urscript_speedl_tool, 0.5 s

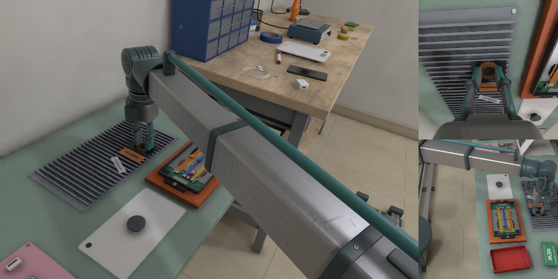R -131 486 637, 0 100 0, 86 0 -51, 28. Camera 509, 6 58 81, 99 -10 0

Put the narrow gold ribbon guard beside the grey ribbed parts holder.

speedl(in_tool([0.039, 0.061, -0.058, 0.00, 0.00, 0.00]), a=5)
rq_move(182)
